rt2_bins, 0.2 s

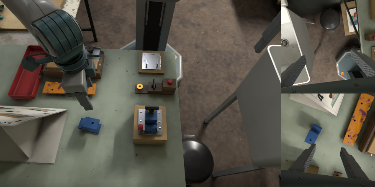R 680 -197 931, -1 0 -100, -97 -23 1, 70. L 572 336 1095, 0 0 -100, 0 -100 0, 128. Base. Camera 938 -27 1451, -48 -1 -88, -9 100 4

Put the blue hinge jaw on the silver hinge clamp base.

0 152 127 109 129 128 91 115 128 128 128 128 128 128 0 128 128 128
